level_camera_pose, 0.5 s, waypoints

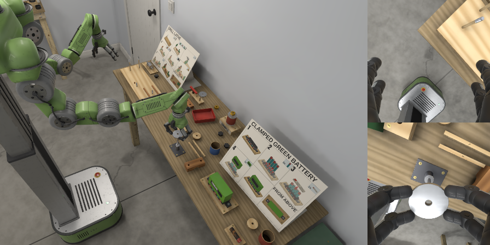R 13 986 821, 0 100 -1, 81 0 -59, 38, tips 19 -27 131, 18 27 130, -18 27 131, -18 -27 131. L -469 925 1426, 10 98 18, 96 -5 -27, 126, tips 18 74 147, 18 -74 147, -18 -74 147, -18 74 147. Base. Camera 1113, 3 74 68, 100 -4 0
R503747455500600499581500441038t500500500i500500500m500500500r500500500 L383731606510598518596495473126t500500500i500500500m500500500r500500500 B500500500

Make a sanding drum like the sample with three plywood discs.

R503753455501600500581499441024t500508496i500488495m500489495r500509497 L383731607
